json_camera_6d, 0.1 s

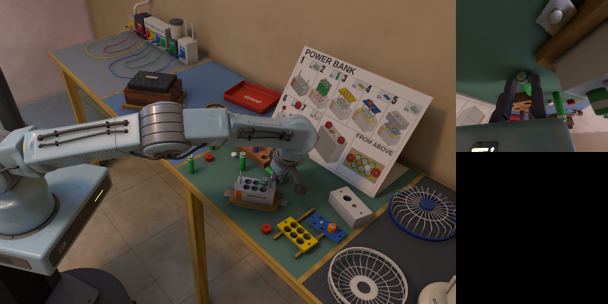R 135 73 1026, -17 60 78, -82 36 -45, 27. Base. Camera 725, 0 -78 -63
{"arm": {"position": [0.135, 0.073, 1.026], "rotation": [0.553, 0.714, -0.429, -0.816, 0.363, -0.449], "gripper": 0.027}, "base": [0.000, 0.000, 0.000]}

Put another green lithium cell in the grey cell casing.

{"arm": {"position": [0.138, 0.076, 1.022], "rotation": [0.527, 0.780, -0.337, -0.820, 0.361, -0.445], "gripper": 0.027}, "base": [0.000, 0.000, 0.000]}
